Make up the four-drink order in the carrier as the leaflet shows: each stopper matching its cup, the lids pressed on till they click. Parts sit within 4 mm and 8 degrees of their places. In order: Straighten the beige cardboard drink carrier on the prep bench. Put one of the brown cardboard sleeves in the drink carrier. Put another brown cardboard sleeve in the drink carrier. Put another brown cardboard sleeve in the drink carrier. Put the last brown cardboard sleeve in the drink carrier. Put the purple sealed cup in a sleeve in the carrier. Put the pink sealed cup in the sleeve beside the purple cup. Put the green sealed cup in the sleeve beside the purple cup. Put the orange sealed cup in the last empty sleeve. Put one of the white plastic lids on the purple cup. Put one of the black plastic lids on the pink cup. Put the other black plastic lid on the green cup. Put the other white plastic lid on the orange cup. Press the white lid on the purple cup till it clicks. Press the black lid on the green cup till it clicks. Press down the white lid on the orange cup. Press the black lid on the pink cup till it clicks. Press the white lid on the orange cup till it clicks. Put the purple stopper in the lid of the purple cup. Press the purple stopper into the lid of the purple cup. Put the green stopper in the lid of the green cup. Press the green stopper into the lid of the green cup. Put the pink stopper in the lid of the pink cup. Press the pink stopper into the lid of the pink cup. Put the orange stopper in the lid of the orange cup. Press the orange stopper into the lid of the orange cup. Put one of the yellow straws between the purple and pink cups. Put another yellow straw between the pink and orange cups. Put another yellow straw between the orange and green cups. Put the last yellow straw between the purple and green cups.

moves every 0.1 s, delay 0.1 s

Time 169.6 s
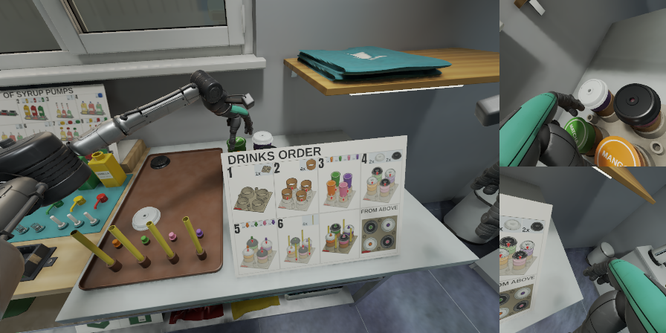C540 R592565294501600500569500572096t515488623i521606624m504606625r487607622l472604602e623542210 L486583382499600502454501411091t515506624i524400625m507400625r490460566l478461559e411547305

L459505510499480500500
L461507509499480500500e488497493
L461508509500481500500
L463509509500481500500
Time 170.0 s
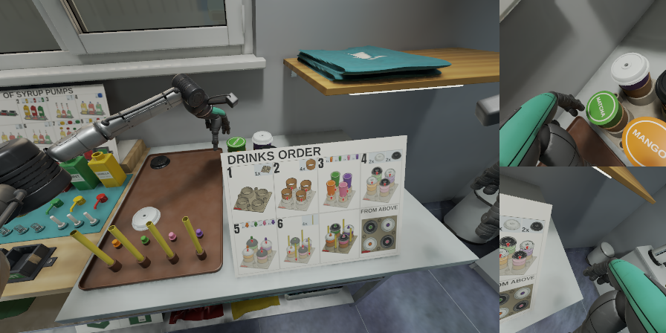C540 R592565294500600500569500572096t515488623i521606624m504606625r487607622l472604602e622542210 L469585387499600501480501402091t515506624i524400625m507400625r490460566l478461559e405547302

L463511508500480500500
L463511508500480500500
L464512508500481500500
L464512508499481500500
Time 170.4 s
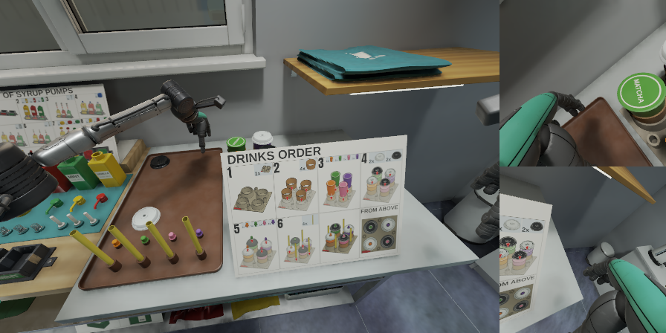C540 R591565294500600500569500572096t515488623i521606624m504606625r487607622l472604602e622542210 L453589390500600501508501400091t515506624i524400625m507400625r490460566l478461559e401547299

L463513508499481500500
L462512509500480500500
L461513509500480500500e500500500
L460514509500481501500e502500501
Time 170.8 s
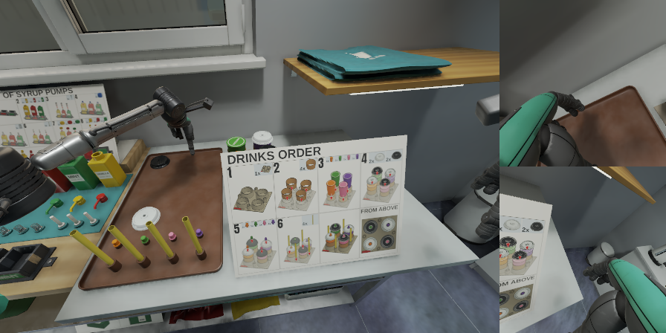C540 R591565294500600500569500572096t515488623i521606624m504606625r487607622l472604602e622542210 L438594394500600500534500406091t515506624i524400625m507400625r490460566l478461559e401549299

L459515509500481500500e503502502
L456517510500481500500e506503504
L452519510500481500500
L450519511500482500500
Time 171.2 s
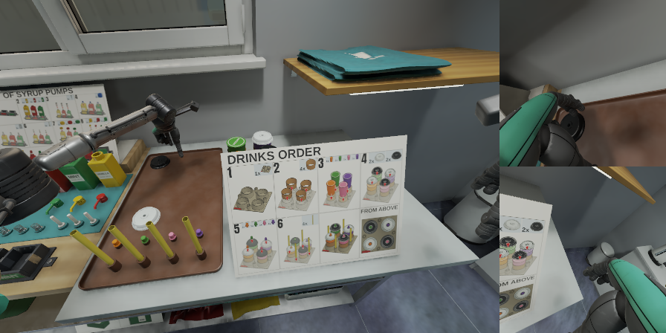C540 R591565294500600500569500572096t515488623i521606624m504606625r487607622l472604602e622542210 L421601399500600500559500419091t515506624i524400625m507400625r490460566l478461559e402549299

L449520511499484500500
L455520510500490500500
L464519508500495501500
L479512505
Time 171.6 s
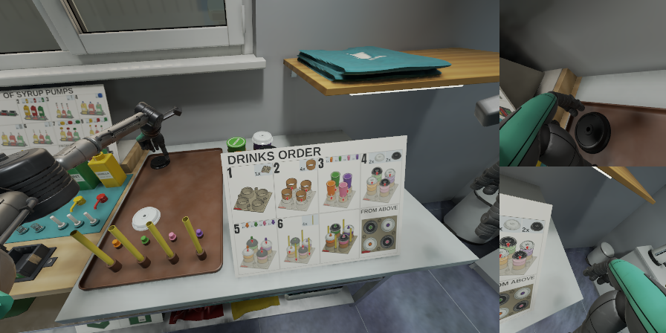C540 R592565294501600500569499572096t515488623i521606624m504606625r487607622l472604602e622542210 L401609404501600499575499433091t515506624i524400625m507400625r490460566l478461559e407552302

L492504502
hold
hold
L501503502
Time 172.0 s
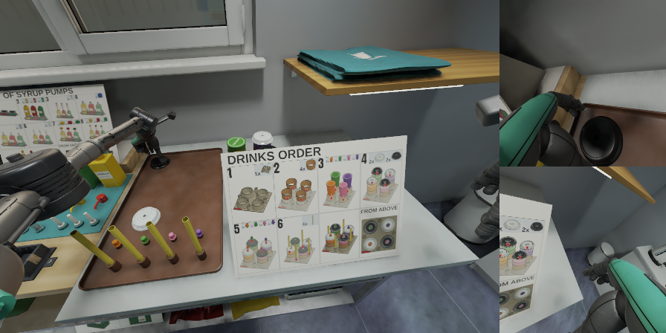C540 R592565294501600500569500572096t515488623i521606624m504606625r487607622l472604602e622542210 L395612405500600500576500435091t515506624i524400625m507400625r490460566l478461559e410553304

L501507504
L502511504
L501514502
L500515500
